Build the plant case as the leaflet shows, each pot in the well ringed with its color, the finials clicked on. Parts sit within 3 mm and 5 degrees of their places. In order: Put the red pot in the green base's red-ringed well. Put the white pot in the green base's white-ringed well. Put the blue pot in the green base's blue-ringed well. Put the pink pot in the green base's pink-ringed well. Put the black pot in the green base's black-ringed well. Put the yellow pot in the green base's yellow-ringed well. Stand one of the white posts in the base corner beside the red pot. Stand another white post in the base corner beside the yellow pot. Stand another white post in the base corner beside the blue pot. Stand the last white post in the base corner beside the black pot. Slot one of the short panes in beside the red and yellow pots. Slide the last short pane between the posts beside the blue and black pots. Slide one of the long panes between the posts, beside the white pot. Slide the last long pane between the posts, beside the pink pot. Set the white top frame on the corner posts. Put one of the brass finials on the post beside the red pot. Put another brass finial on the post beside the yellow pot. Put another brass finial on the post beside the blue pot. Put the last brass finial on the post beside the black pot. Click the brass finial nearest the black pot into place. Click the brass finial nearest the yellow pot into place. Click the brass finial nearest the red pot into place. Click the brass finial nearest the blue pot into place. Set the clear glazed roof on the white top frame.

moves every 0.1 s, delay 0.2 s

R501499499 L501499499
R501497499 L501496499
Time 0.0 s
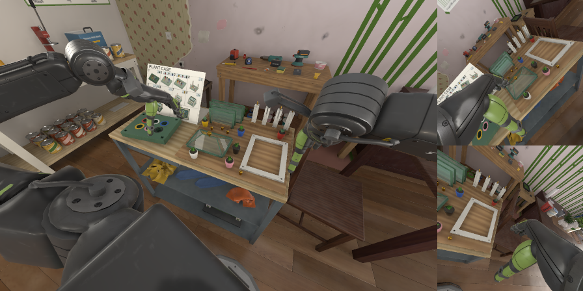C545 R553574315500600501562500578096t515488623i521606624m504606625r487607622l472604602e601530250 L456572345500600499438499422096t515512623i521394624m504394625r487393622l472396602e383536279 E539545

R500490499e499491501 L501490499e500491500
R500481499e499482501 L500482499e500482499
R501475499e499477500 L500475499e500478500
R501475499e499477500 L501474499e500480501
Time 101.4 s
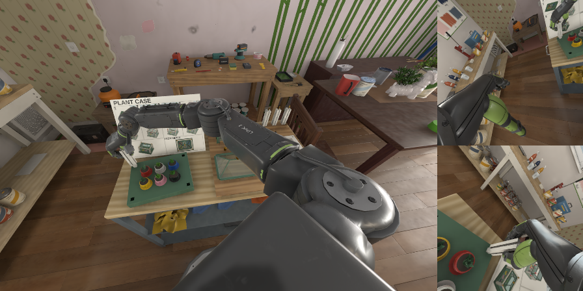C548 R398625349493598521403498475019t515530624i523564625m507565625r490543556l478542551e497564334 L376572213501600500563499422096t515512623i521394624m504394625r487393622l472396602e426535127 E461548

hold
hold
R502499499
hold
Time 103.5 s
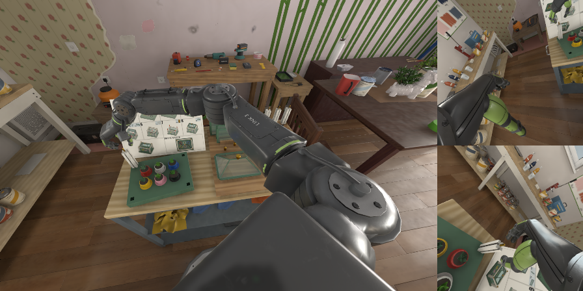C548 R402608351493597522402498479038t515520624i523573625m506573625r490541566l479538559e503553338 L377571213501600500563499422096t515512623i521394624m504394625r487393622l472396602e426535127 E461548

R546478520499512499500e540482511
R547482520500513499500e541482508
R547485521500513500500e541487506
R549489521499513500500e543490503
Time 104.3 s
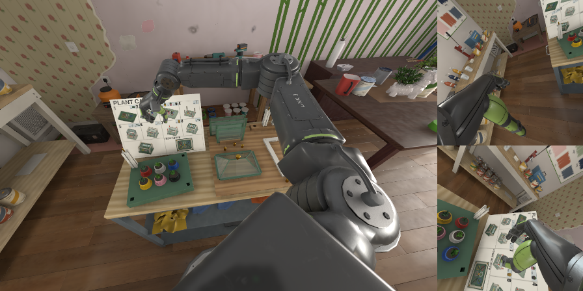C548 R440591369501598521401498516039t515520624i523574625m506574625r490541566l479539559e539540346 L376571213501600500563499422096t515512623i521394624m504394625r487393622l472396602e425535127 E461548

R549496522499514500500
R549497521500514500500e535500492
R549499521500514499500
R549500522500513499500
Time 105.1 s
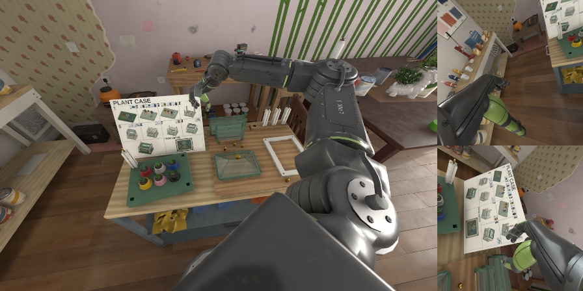C548 R483589389510598518416498555039t515520624i523574625m506574625r490541566l479539559e570543340 L376571213501600500563499422096t515512623i521394624m504394625r487393622l472396602e425535127 E461548

R548505522499513500500e520504489
R548505522500513500500e520504488
R548506522500514499500
R548507522500514499500
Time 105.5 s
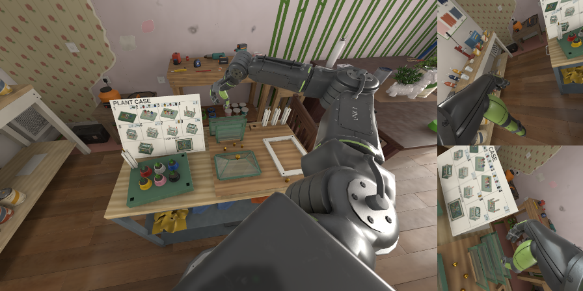C548 R504591398514598515429499571039t515520624i523574625m506574625r490541566l479539559e580546335 L376571213501600500563499422096t515512623i521394624m504394625r487393622l472396602e425535127 E461548

R548509522500513500500
R547509522500513500500
R547510522500513499500
R547511522500514499500
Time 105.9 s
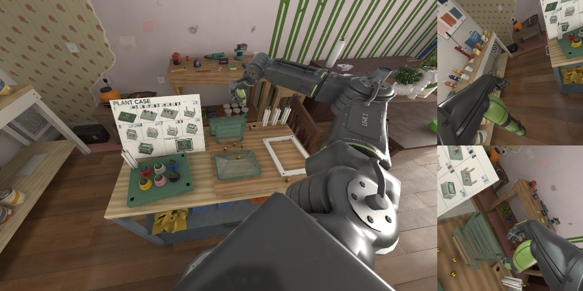C548 R525595408517598511446499584039t515520624i523574625m506574625r490541566l479539559e587549331 L376572213501600500563499422096t515512623i521394624m504394625r487393622l472396602e425535127 E461548

R546512522500514500500
R546514521500513500500
R544515520500512499500
R540514518500511499500
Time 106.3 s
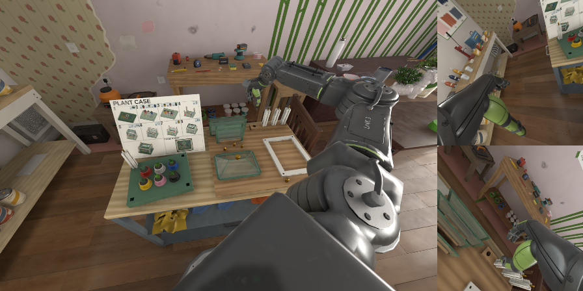C548 R546600418519598507464500593039t515520624i523574625m506574625r490541566l479539559e589550329 L376571213501600500563499422096t515512623i521394624m504394625r487393622l472396602e425535127 E461548

R533512515500510500500
R527510512501508500500
R519507509501505499500e495498504 Le500501500
R511504505500503499500
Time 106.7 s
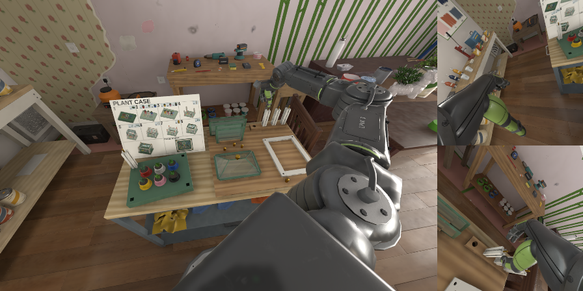C548 R564607426520598503481501598039t515520624i523574625m506574625r490541566l479539559e587552330 L376571213501600500563499422096t515512623i521394624m504394625r487393622l472396602e424535127 E461548

R505500502500502500500
hold
hold
hold
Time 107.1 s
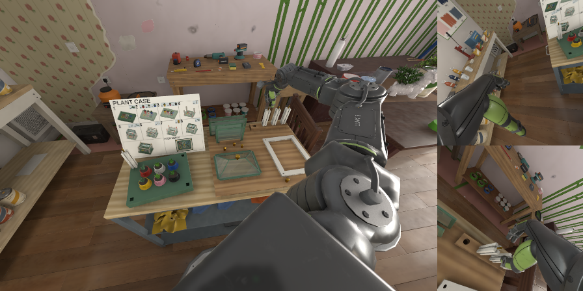C548 R570609429520598502486501599039t515520624i523574625m506574625r490541566l479539559e585551332 L376571213501600500563499422096t515512623i521394624m504394625r487393622l472396602e424534127 E461548

hold
R499499500
R497499499
hold
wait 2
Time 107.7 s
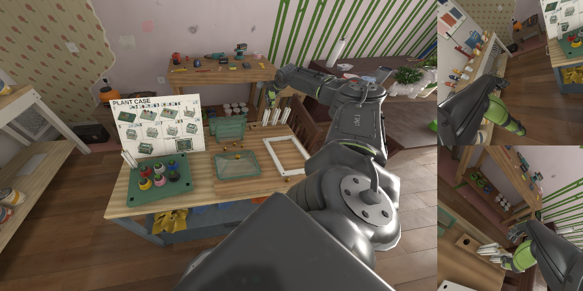C548 R569609429520598502486501599039t515520624i523574625m506574625r490541566l479539559e585551332 L376571213501600500563499422096t515512623i521394624m504394625r487393622l472396602e424535127 E461548

R500509499
R499519500
R499526500
R499527499
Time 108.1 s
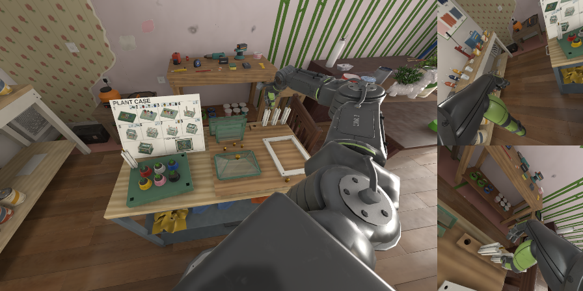C548 R569612429520598502487501599039t515520624i523574625m506574625r490541566l479539559e585551332 L376571213501600500563499422096t515512623i521394624m504394625r487393622l472396602e424535127 E461548

R499523499
R500515499
R500507499
hold
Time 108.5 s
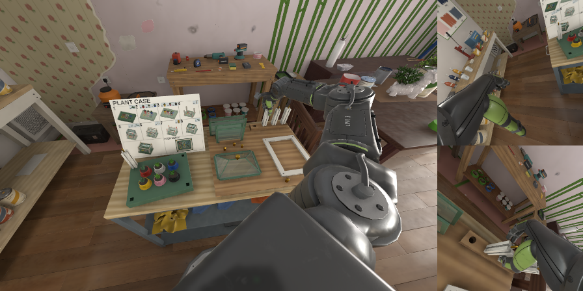C548 R569623429520598502486501599039t515520624i523574625m506574625r490541566l479539559e583554333 L376571213501600500563499422096t515512623i521394624m504394625r487393622l472396602e424535127 E461548

hold
Rt500505500i500495500m500495500
Rt500511500i500489500m500489500
Rt500511500
Rt500502500i501500500m500499500r500500499
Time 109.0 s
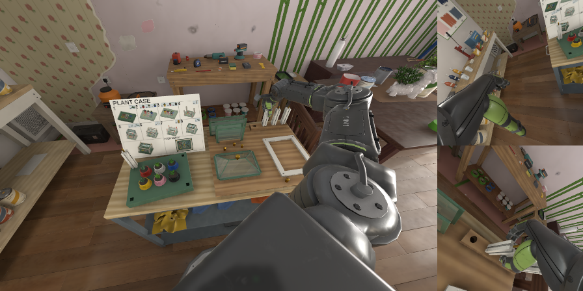C548 R569624429520598502486501599038t515520624i523573625m506573625r490541566l479539559e582554334 L376571213501600500563499422096t515512623i521394624m504394625r487393622l472396602e424535127 E461548

Rt501506498i500499499m500498499r500500498l500500499
Rt501511497i499496499m499496498r500500497l501500497
Rt501513497i499493499m499493498r500500497
Rr500500497
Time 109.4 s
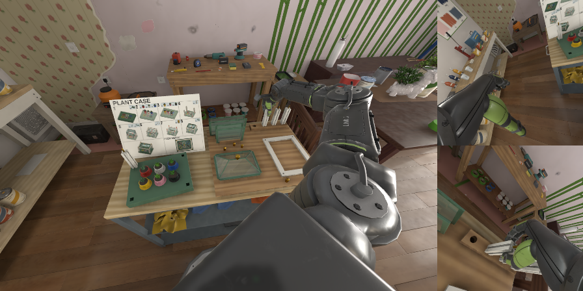C548 R569624429520598502486501599023t515528624i524567625m507566625r490541565l479539559e582554333 L376571213501600500563499422096t515512623i521394624m504394625r487393622l472396602e424535127 E461548

Rm500494498r500500497l501500498
Rt501511497i499494498m500494498r500500497l500500498
Rt501512497l500500498
R500497500r500501497l500500498
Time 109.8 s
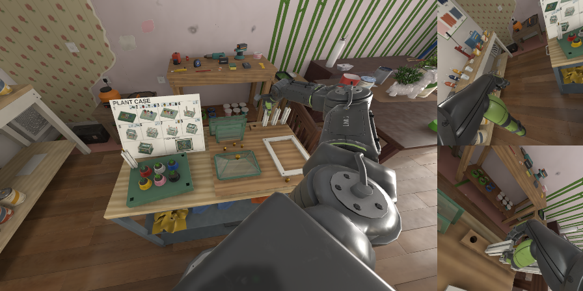C548 R569624429520598502486501599019t515531624i523565625m506565625r490540562l479539556e582554334 L376571213501600500563499422096t515512623i521394624m504394625r487393622l472396602e424535127 E461548

R500487500
R499476499r500501497l500501498
R499471499
R498469498501499500500
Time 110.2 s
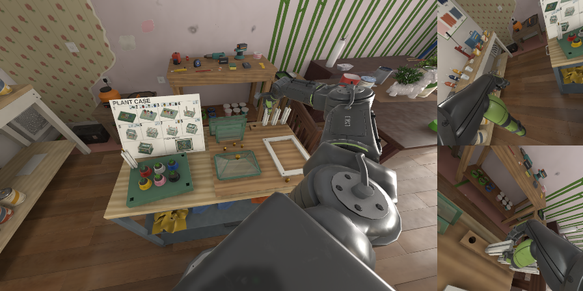C548 R569621429520598502486501599019t515531624i523565625m506565625r490541559l479540553e583554333 L376571213501600500563499422096t515512623i521394624m504394625r487393622l472396602e424535126 E461548

R489464491500496500500r500501499l500501499
R480461484500494499500
R470466477500491499500
R463472472500489500500t500512497i500494499r499501499l500501499
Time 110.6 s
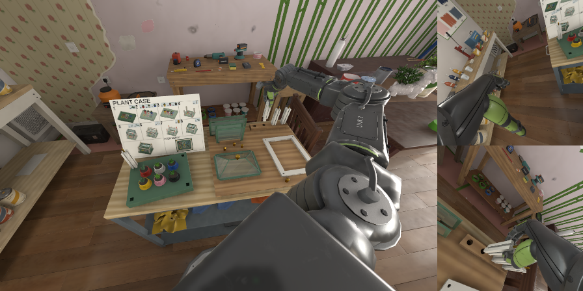C548 R566607426520598503483500598019t515531624i523565625m506565625r490542557l478541552e586552330 L376571213501600500563499422096t515512623i521394624m504394625r487393622l472396602e424535127 E461548

R459478469500488500500
R458483468499487500500
R457487468499486501500
R457490468499487501500
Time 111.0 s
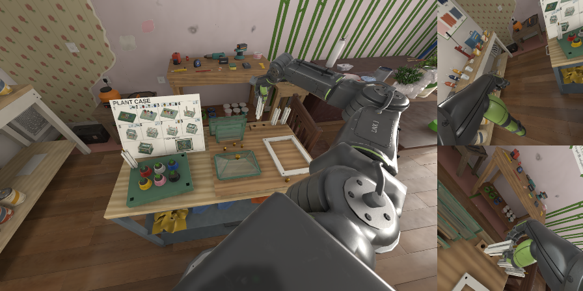C548 R550596414520598507467500594019t514531624i524565625m506565625r490543556l478542551e592551326 L376571213501600500563499422096t515512623i521394624m504394625r487393622l472396602e424535127 E461548

R456492467499487500500
R456493466499486500500
R456494467500486500500e495495503
R456495467500487500500e493494505
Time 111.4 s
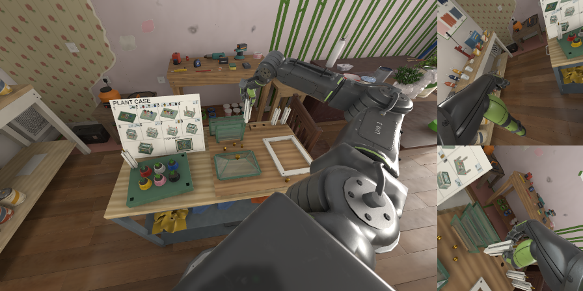C548 R531591400518598511448500585019t514531624i524565625m506565625r489543556l478542551e593551325 L376571213501600500563499422096t515512623i521394624m504394625r487393622l472396602e424535127 E461548

R456496467499487501500e490494508
R457498467499486500500e489494509
R457497468500486500500e486492511
R457498467500487500500e484491512
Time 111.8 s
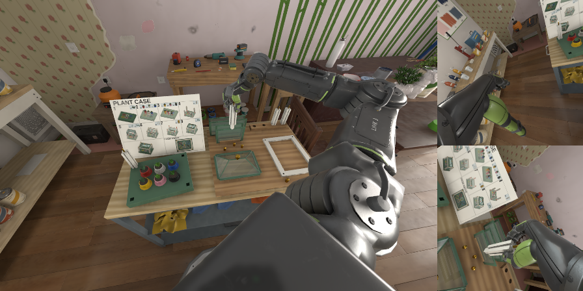C548 R512590386516598514432500573019t514531624i524565625m506565625r489543556l478542551e590549328 L376571213501600500563499422096t515512623i521394624m504394625r487393622l472396602e425534127 E461548

R457499467499487501500
R457500467499486501500
R457501467500486500500
R458502468500487500500
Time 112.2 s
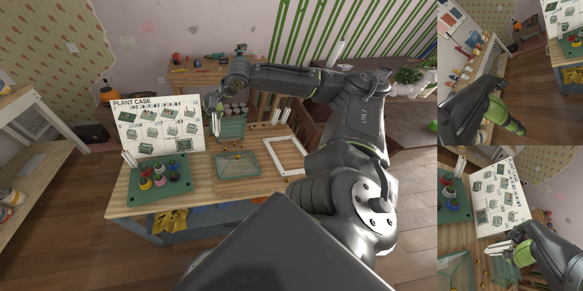C548 R493589372512598517418500557019t514531624i524565625m506565625r489543556l478542551e583545333 L376571213501600500563499422096t515512623i521394624m504394625r487393622l472396602e425535127 E461548

R458503468500487500500e470490514
R458503468499487500500
R458503468499487500500
R458504468500486501500
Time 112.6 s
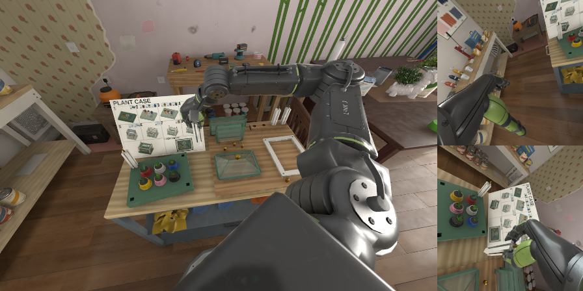C548 R474591357509598520408501540019t514531624i524565625m506565625r489543556l478542551e571542339 L376571213501600500563499422096t515512623i521394624m504394625r487393622l472396602e425534127 E461548

R458505468500486501500e460494509
R458506468500487501500
R459507468500487500500
R459508468500487500500
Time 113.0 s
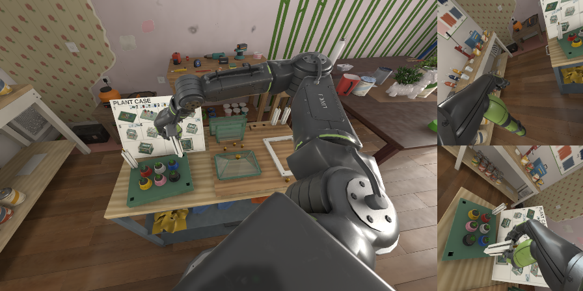C548 R455593343505598520402501520019t514531624i524565625m506565625r489543556l478542551e554539344 L376571213501600500563499422096t515512623i521394624m504394625r487393622l472396602e425535127 E461548

R459508469500487501500
R459510468500487501500e456503498
R460512469500487501500e456503495
R461513470500487501500e458506493
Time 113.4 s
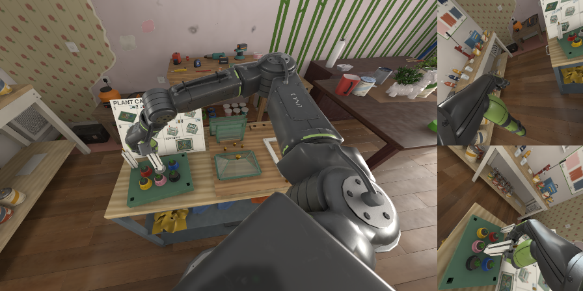C548 R436597329501598521400501500019t514531624i524565625m506565625r489543556l478542551e534540346 L376571213501600500563499422096t515512623i521394624m504394625r487393622l472396602e425535127 E461548

R463515471500488501500e459510491
R467517474500489501500
R473518479500491500500t502512496i499494498
R480518483500493500500
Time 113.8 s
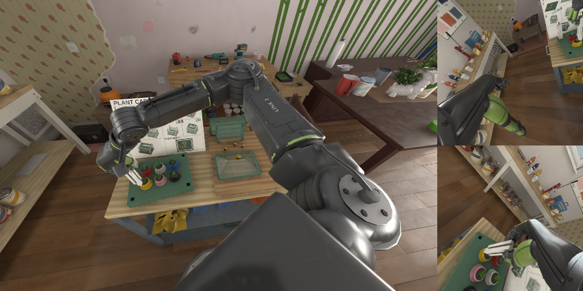C548 R419604316497598521402501481019t514531624i524565625m506565625r489543556l478542551e515542343 L376572213501600500563499422096t515512623i521394624m504394625r487393622l472396602e425535127 E461548

R487518489500495501500
R493518493500497501500
R498511497
hold
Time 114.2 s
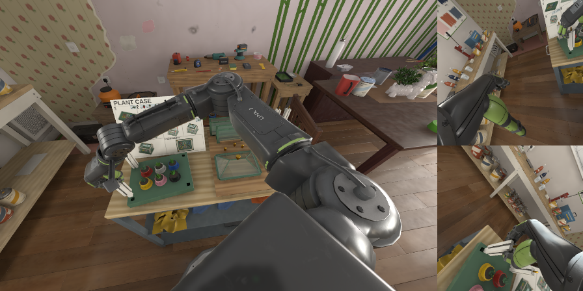C548 R410613310495598521404501472019t515531624i523565625m506565625r489543556l478542551e504549339 L377572213501600500563499422096t515512623i521394624m504394625r487393622l472396602e426535127 E461548

hold
hold
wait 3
R503498501
hold
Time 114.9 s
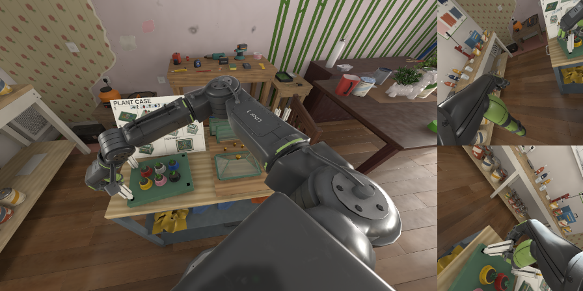C548 R410615309495598520404501471019t515531624i523565625m506565625r489543556l478542551e503551338 L376572213501600500563499422096t515512623i521394624m504394625r487393622l472396602e426535127 E461548

hold
hold
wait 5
R501502499499499501500
R501505499498498502500
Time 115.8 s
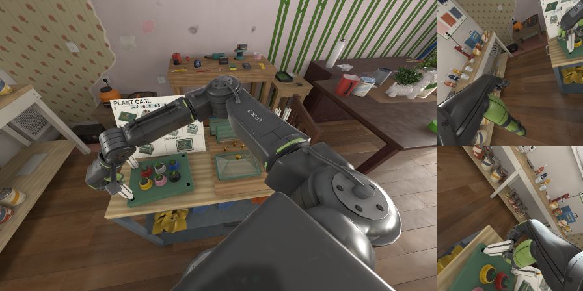C548 R410615309495598520404501471019t515531624i523565625m506565625r489543556l478542551e503551339 L376572213501600500563499422096t515512623i521394624m504394625r487393622l472396602e425535127 E461548

R502506500499498501500
R502504500
R501505499
R501507499
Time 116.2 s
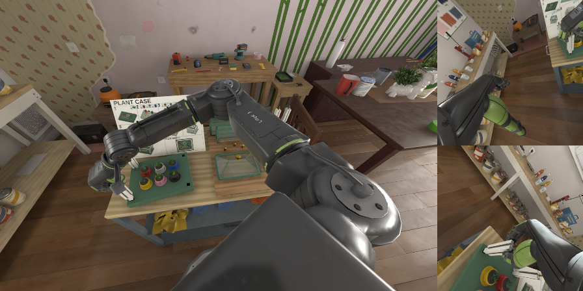C548 R410617309493598519405499469019t515531624i523565625m506565625r489543556l478542551e504552339 L376572213501600500563499422096t515512623i521394624m504394625r487393622l472396602e425535127 E461548

R502511500e498504499
R502514500e496505498
R501511500
R501507500
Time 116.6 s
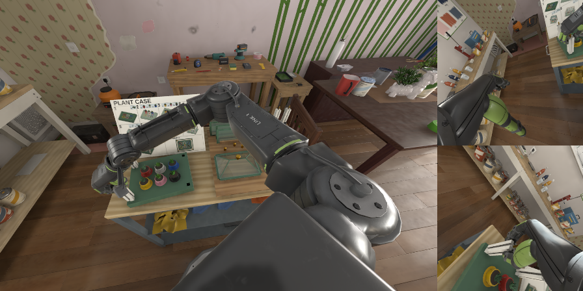C548 R410621309493598519405499469019t515531624i523565625m506565625r489543556l478542551e504554339 L376572213501600500563499422096t515512623i521394624m504394625r487393622l472396602e425534127 E461548

Rt500512497i499493498
hold
hold
Rt501506498i500497499m500497499
Rt501500500i501500500m500500501
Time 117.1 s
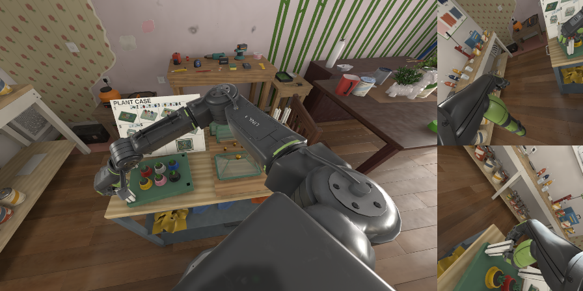C548 R410624309493598519405499469019t514531624i523565625m506565625r489543556l478542551e503556338 L376572213501600500563499422096t515512623i521394624m504394625r487393622l472396602e425535127 E461548

Rt500498500i500502500m500502500
Rt500496500i500505500m500504500
Rt500492500i499508500m500508499r500499502l500499501
Rt500492500i500506500m500507500r501497503l501497503
Rr500498506l500499504
Rr500499504l501498504
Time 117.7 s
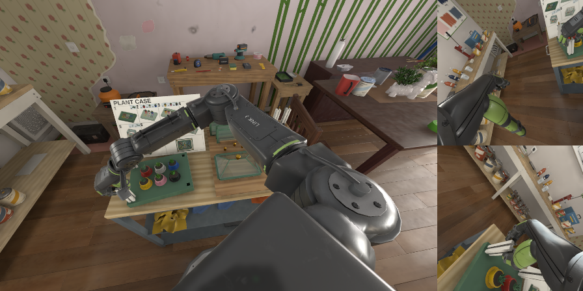C548 R410624309493598519405499469028t514526624i524570625m506569625r490542556l478542551e503556338 L376572213501600500563499422096t515512623i521394624m504394625r487393622l472396602e425535127 E461548

R502492500r500500503l501499506
R501480500r500500502
R505467503500501500500r500500502
R512458507500503500500r500500502
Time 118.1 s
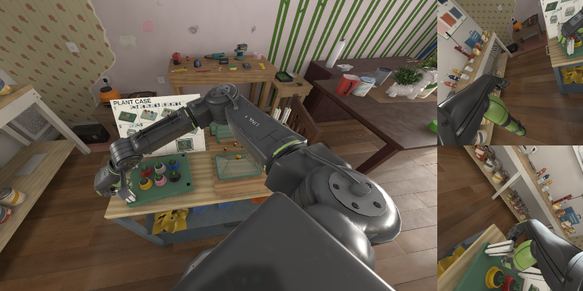C548 R410623309493598519405499469038t514520624i524573625m506573625r490540562l478539556e503555339 L376572213501600500563499422096t515512623i521394624m504394625r487393622l472396602e425535127 E461548

R522458513501506500500t501499500i500501500m500501500r500500502
R533467521501509499500r500500502e532475510
R540477527501511499500r500500502
R543485529501512499500
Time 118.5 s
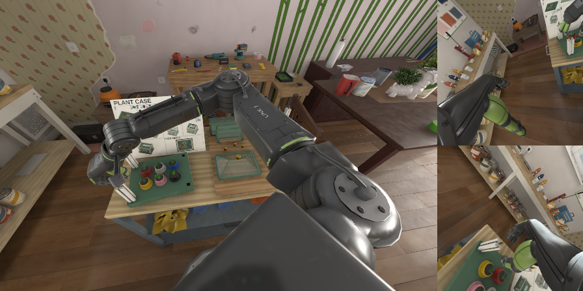C548 R415608312494598520404499474038t515520624i524573625m506574625r490540564l479539559e510546341 L377572213501600500563499422096t515512623i521394624m504394625r487393622l472396602e426535127 E461548

R545490530501513499500
R545493530501513499500
R545496530501513498500e542495502
R545499530501513498500e543498500
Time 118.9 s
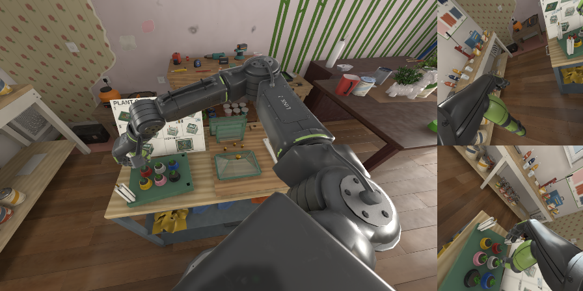C548 R433600325499598522400500492040t515519624i524574625m506574625r490540566l479539559e528541345 L376571213501600500563499422096t515512623i521394624m504394625r487393622l472396602e425535127 E461548

R545500531501512499500e543501497
R545501531501512499500
R545501531502513498500
R545502531502513498500
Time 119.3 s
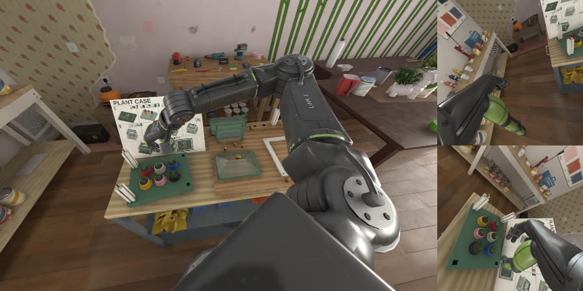C548 R452599338504597523401502511040t515519624i524574625m506574625r490540566l479539559e548540346 L376571213501600500563499422096t515512623i521394624m504394625r487393622l472396602e425535127 E461548

R545503530501513499500
R545503530501513499500e537507487
R544504531501512498500e534505486
R544504531501512499500e531505484
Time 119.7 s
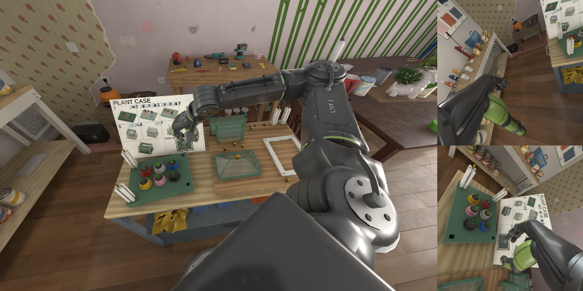C548 R472600352510597523405503530040t515519624i524574625m506574625r490540566l479539559e566544342 L376571213501600500563499422096t515512623i521394624m504394625r487393622l472396602e425535127 E461548

R544505531502513499500
R544504531502513499500
R544504531501513499500
R544504531501513499500
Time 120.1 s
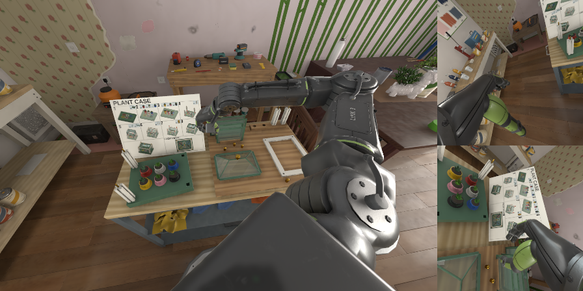C548 R491602366516596523412504548040t515519624i524574625m506574625r490540566l479539559e581547335 L376571213501600500563499422096t515512623i521394624m504394625r487393622l472396602e425535127 E461548

R544504531502513498500
R544505531502512498500
R543505531501512499500
R543504531501513499500
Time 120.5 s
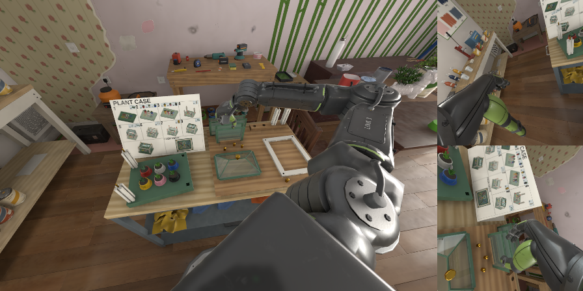C548 R511605380522595521424504564040t515519624i524574625m506574625r490540566l479539559e590551328 L376571213501600500563499422096t515512623i521394624m504394625r487393622l472396602e425535127 E461548

R544504531502513499500
R544504531502513499500
R543504531502513498500
R543503532502512498500
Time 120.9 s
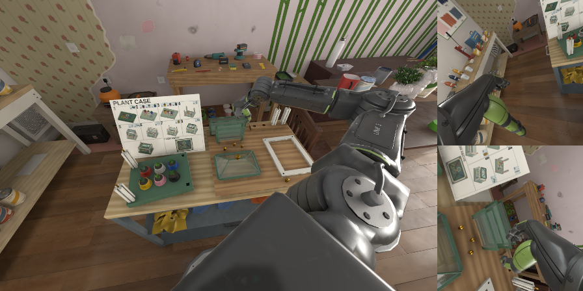C548 R531607393527595517437504578040t515519624i524574625m506574625r490540566l479539559e595553323 L376571213501600500563499422096t515512623i521394624m504394625r487393622l472396602e425535127 E461548

R544503532502512499500
R544502531501513499500
R544502531501513499500
R544501531502513499500
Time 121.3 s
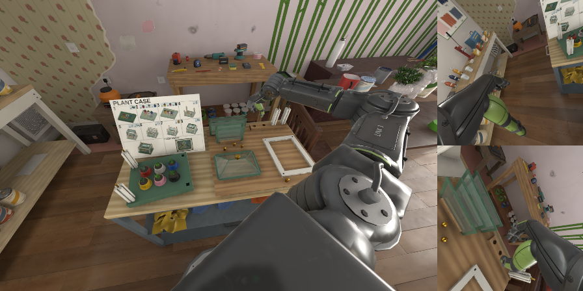C548 R550609407532594514453503588040t515519624i524574625m506574625r490540566l479539559e596553322 L376571213501600500563499422096t515512623i521394624m504394625r487393622l472396602e425535127 E461548

R542500530502512498500
R539499529502511498500e487495512 Le500500500
R533499525502510499500e485494513
R527497521502508499500
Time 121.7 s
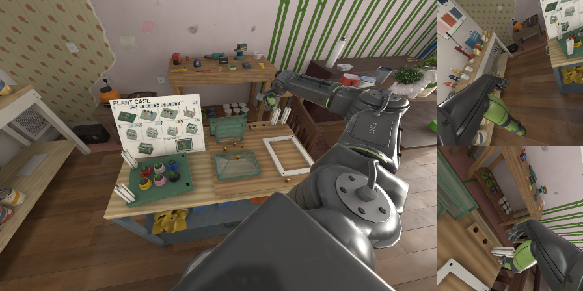C548 R570610421535593508472502596040t515519624i524574625m506574625r490540566l479539559e593553325 L376571213501600500563499422096t515512623i521394624m504394625r487393622l472396602e424535127 E461548

R521498515501506499500
R514497509501504499500
R507497505
R502498502501501500500
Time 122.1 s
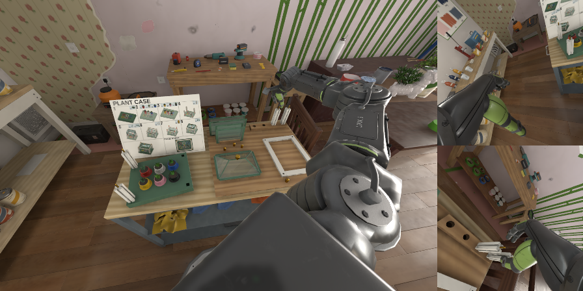C548 R583610430537593505484501599040t515519624i524574625m506574625r490540566l479539559e586552331 L376571213501600500563499422096t515512623i521394624m504394625r487393622l472396602e424535127 E461548

hold
hold
hold
hold
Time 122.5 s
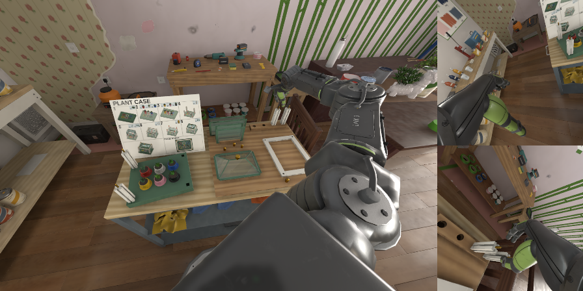C548 R585609431537593505486500599040t515519624i524574625m506574625r490540566l479539559e585552331 L376571213501600500563499422096t515512623i521394624m504394625r487393622l472396602e424535127 E461548

R499499499
R498500498
hold
R499499499
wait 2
R500509500499500500500
R500519500
